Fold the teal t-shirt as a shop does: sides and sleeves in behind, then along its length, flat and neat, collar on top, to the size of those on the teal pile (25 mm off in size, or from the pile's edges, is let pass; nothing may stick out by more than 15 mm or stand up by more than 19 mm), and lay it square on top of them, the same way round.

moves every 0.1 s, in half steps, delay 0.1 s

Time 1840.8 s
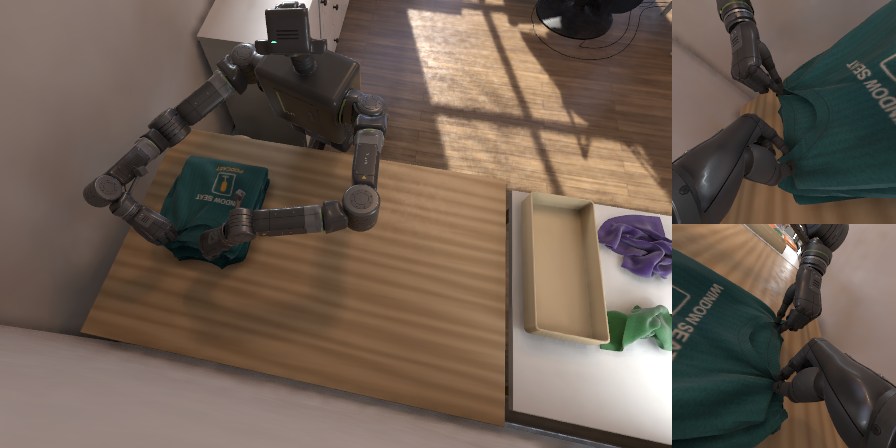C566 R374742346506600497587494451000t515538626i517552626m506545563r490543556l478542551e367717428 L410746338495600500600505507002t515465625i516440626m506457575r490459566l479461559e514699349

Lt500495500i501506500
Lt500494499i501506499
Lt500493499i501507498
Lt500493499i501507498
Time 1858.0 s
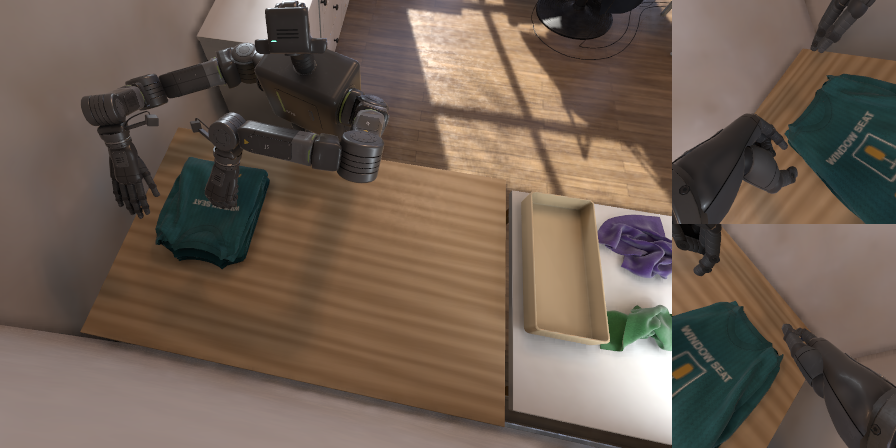C566 R367710374499599514508514401030t557603574i526644597m504653603r482642601l460622586e350703452 L424710362507599512551486585017t515476624i515431626m507457574r490459566l479461559e512661362

R504494507506514499500t499501500m500502498l500501499
R504496507508518498500m500503497l500501498
R505496509508518498500t499501499
R505496509508520498500t498501500m500502497e502488499
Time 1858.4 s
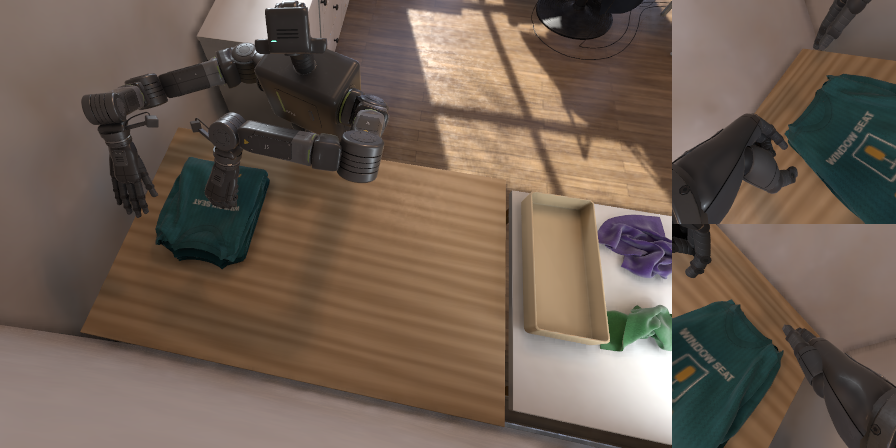C566 R367709375502598518499518402030t556604575i527643597m504653603r482645598l460624585e350702451 L424710362507599512551486585017t515476624i515431626m507457574r490459566l479461559e512661362

R505494509508520498500t501500500m500501499l500501499e500478504
R503494510509522495500t499500500m500499500e500476504
R503496510511524494500e501480502
R502498508512526496500t497501500m500499501l499501498e502478499
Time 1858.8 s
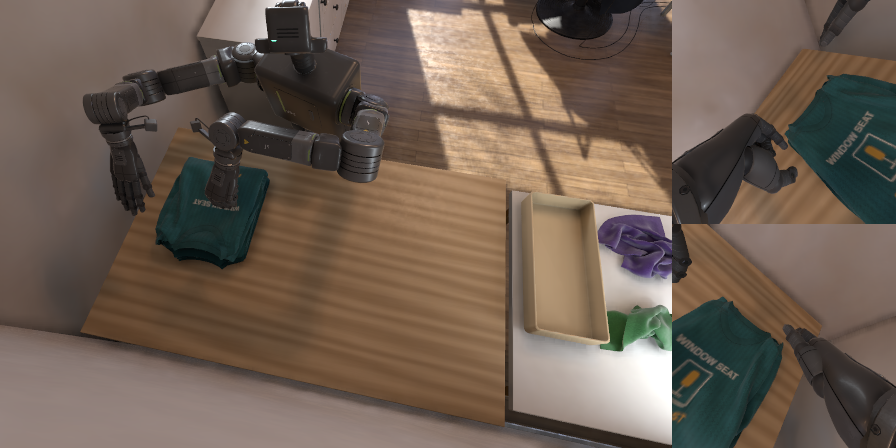C566 R367709377507597523485524404030t556604574i527643597m504655601r482645597l460623586e350699452 L424710362507599512551486585017t515476624i515431626m507457574r490459566l479461559e512661362

R502498508512526496500t498501500e502472504
R503496510512526496500e503466505
R503494510512528496500t502499500l500501499e505468504
R502498508512530496500e506470499
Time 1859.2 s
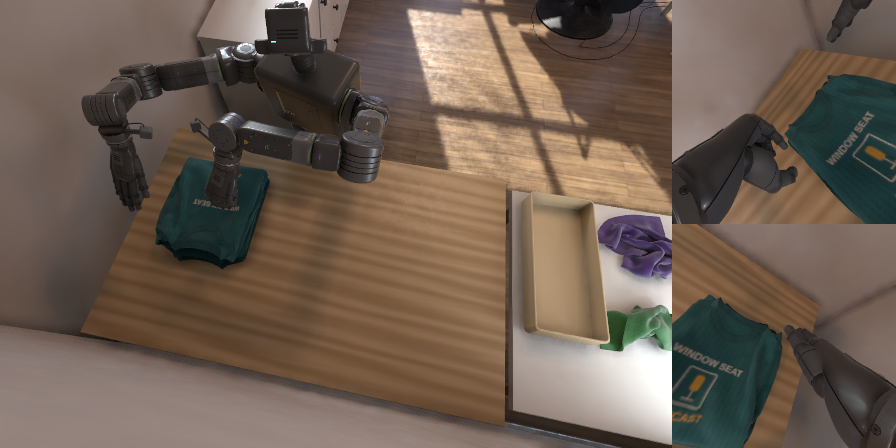C566 R368709379517594530465534413029t554605574i527643597m504654602r482645597l460622587e351691453 L424710362507599512551486585017t515476624i515431626m507457574r490459566l479461559e512661362

R501498506512530496500l500502498e506472499
R501498506513532495500l500502498e507474496
R500498504513532495500e509472495 Le498500501
R500496504513530495500e511470494
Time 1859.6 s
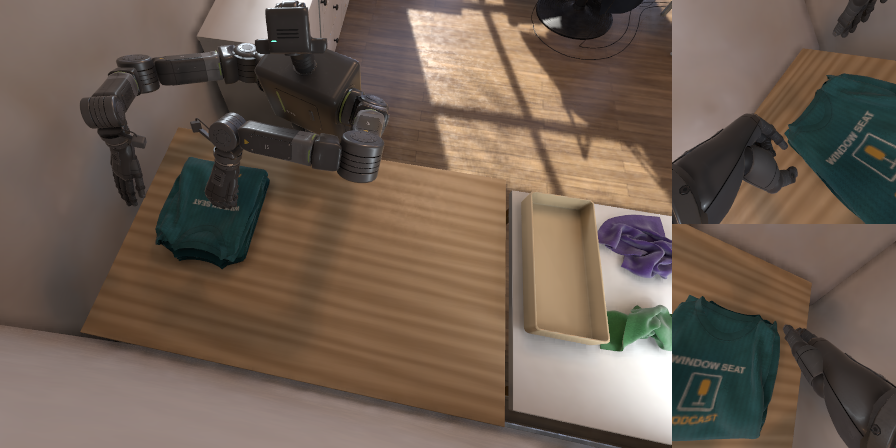C566 R368709380527590533450543425030t556604574i527643597m504654602r482645597l460624585e352687453 L424710362507599512551486585017t515476624i515431626m507457574r490459566l479461559e512661362

R500496504512532493500e509472495
R500502504511532490500l500499501e507480496 Le499504498
R498502501509532486500e506484499
R496502500507530483500l500499501e504488503
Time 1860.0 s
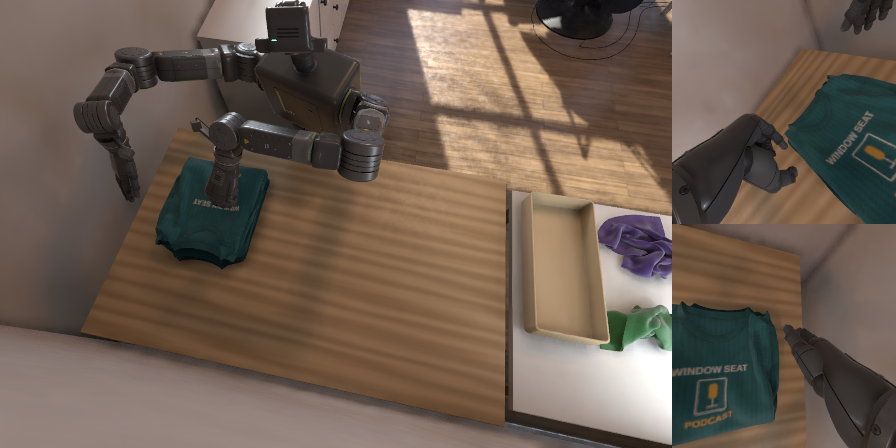C566 R368709381540585534437552443030t556604574i527643597m504654602r482645597l460624584e354681453 L424710362507599512551486585017t515476624i515431626m507457574r490459566l479461559e512661363

R496504500505530484500
R496506502505532484500e497504504
R496508502505530484500
R496510502505530484500
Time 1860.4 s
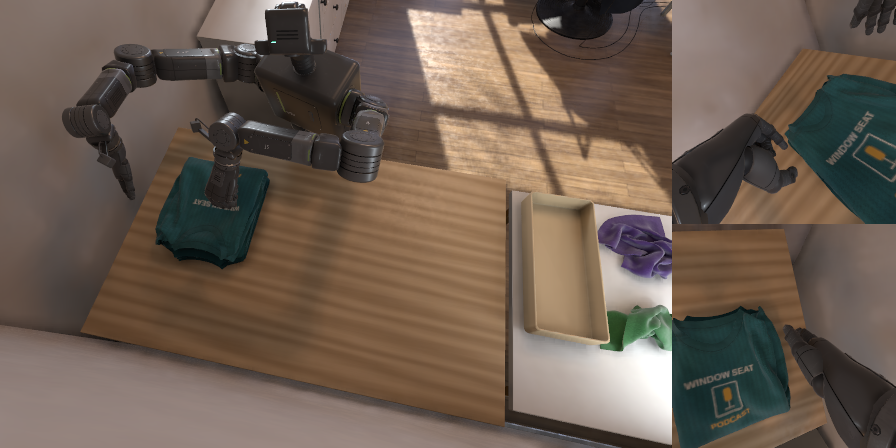C566 R367710381557578526432563461030t556604574i527643597m504654602r482645597l460623585e354680454 L424710362507599512551486585017t515476624i515431626m507457574r490459566l479461559e512661363

R496514502507530483500
R496514502507528483500
R497516499505528484500
R497516499504528486500
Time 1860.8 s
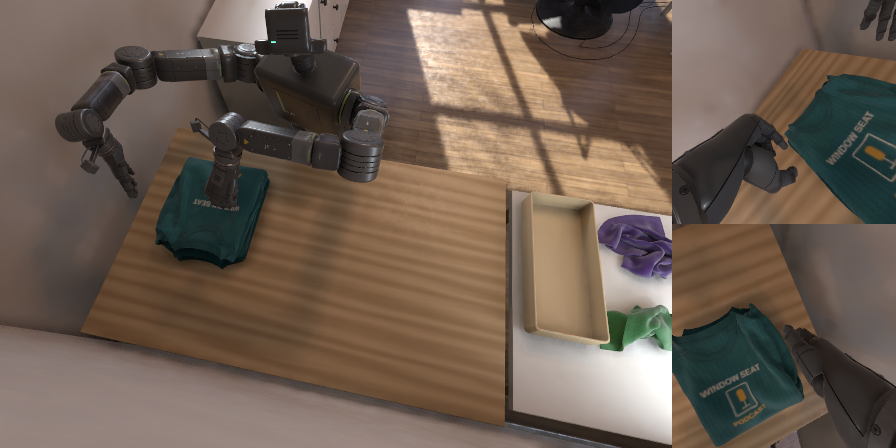C566 R366713380571569515434573479030t556604574i527643597m504654602r482645597l460623585e352683455 L424710362507599512551486585017t515476624i515431626m507457574r490459566l479461559e512661363

R498518501504526486500
R498518501504524486500
R500518500504524486500e494508510
R500518500505522488500e495510507
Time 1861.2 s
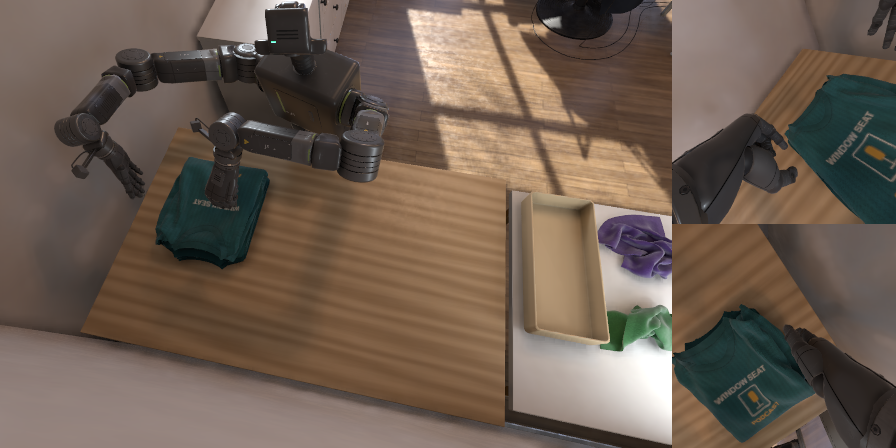C566 R366717380580560502440580494030t556604574i527643597m504654602r482645597l460623585e350687457 L424710362507599512551486585017t515476624i515431626m507457574r490459566l479461559e512661363

R502520499503520489500e494514510
R502522499502518490500
R502526499501516493500
R502536499502512495500
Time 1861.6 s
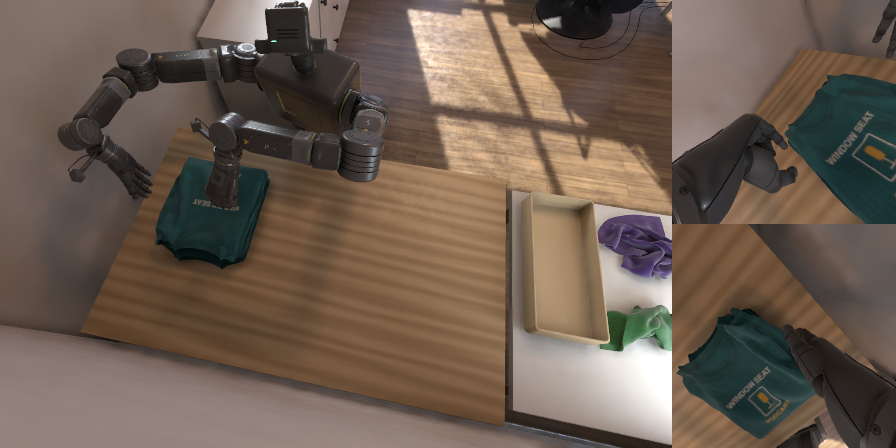C566 R366721379584553491447585505030t556604574i527643597m504654602r482645597l460623585e349689460 L424710362507599512551486585017t515476624i515431626m507457574r490459566l479461559e512661363

R503540496500510496500
R503540496499508498500
R504528498499506498500
hold
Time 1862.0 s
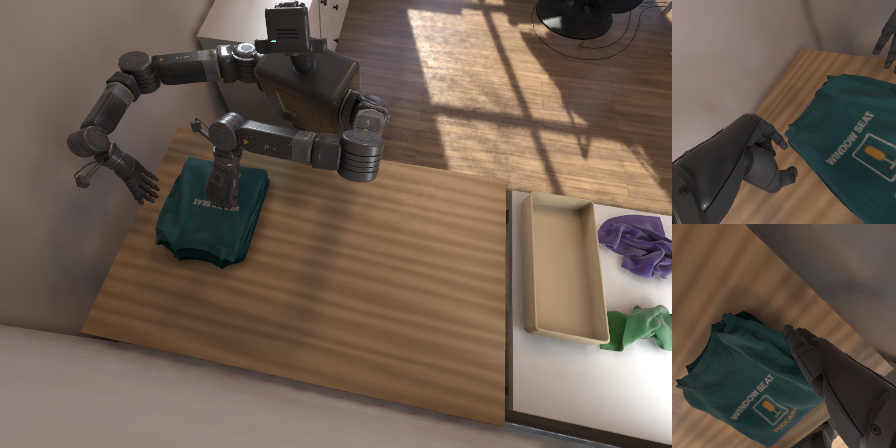C566 R366730378585550484451587509030t556604574i527643597m504654602r482645597l460623585e347694462 L424710362507599512551486585017t515476624i515431626m507457574r490459566l479461559e512661363

R503500501
hold
hold
hold
R506498499
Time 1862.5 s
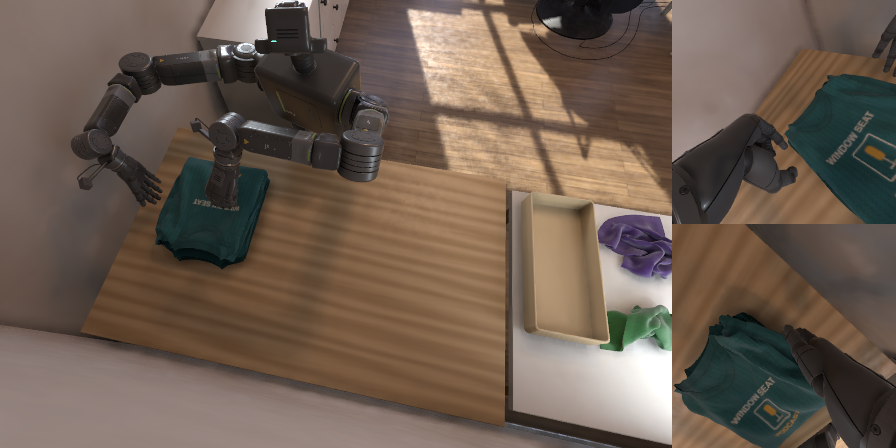C566 R366732378585549483452587510030t556604574i527643597m504654602r482645597l460623585e347695462 L424710362507599512551486585017t515476624i515431626m507457574r490459566l479461559e512661363

R511498499
R513498500
R513498500
R515500499
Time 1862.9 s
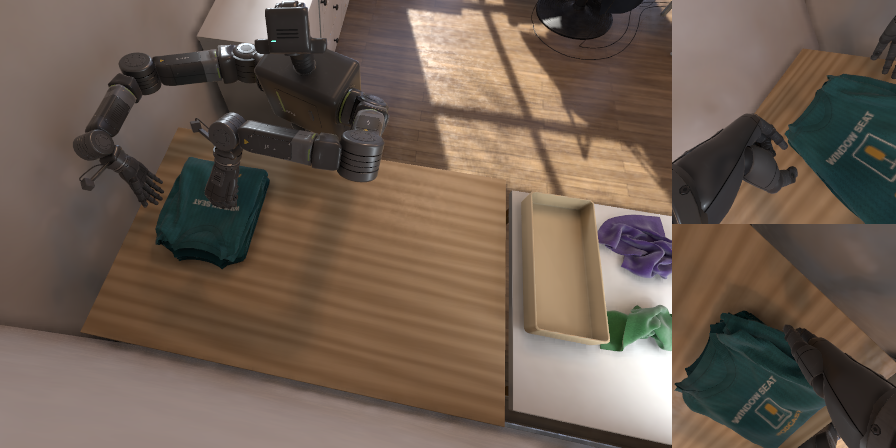C566 R368732377585549483451587510030t556604574i527643597m504654602r482645597l460623585e347695462 L424710362507599512551486585017t515476624i515431626m507457574r490459566l479461559e512661363

R517500498
R519498497
R519496497
R519496497
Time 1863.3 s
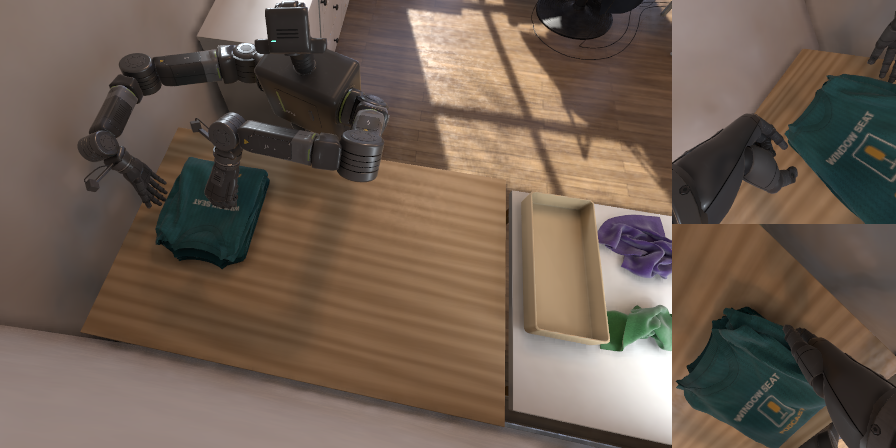C566 R370732377585550483451587510030t556604574i527643597m504654602r482645597l460623585e347695461 L424710362507599512551486585017t515476624i515431626m507457574r490459566l479461559e512661363

R519498497
R519498497
R517498498
R515496499
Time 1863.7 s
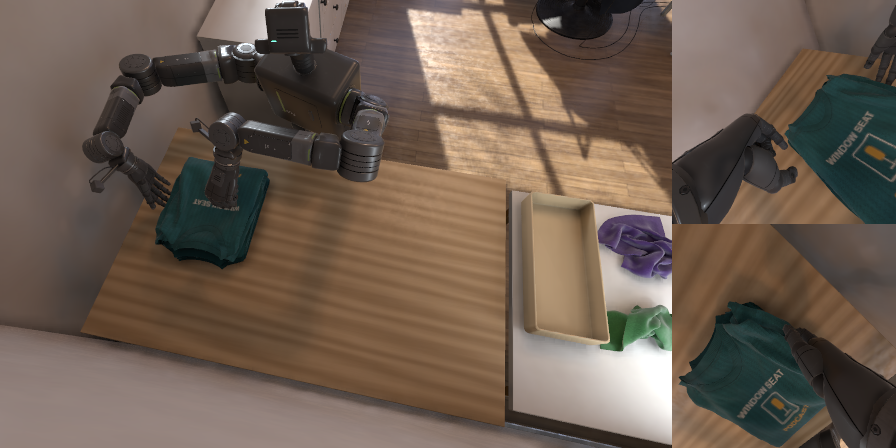C566 R374732376585549483451587510030t556604574i527643597m504654602r482645597l460623585e347695461 L424710362507599512551486585017t515476624i515431626m507457574r490459566l479461559e512661363

R515496499
R513496500
R512498501
R509498500
